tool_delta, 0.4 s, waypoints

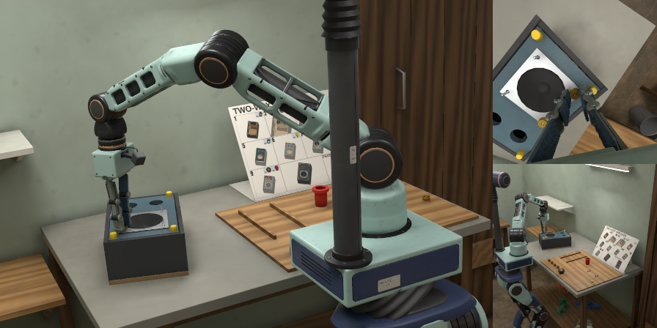R -343 655 1646, 0 100 -1, -37 -1 -93, 20. Base. Camera 796, -2 31 95, 100 7 0

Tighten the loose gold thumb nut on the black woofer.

R500500501500500501510 B500500500
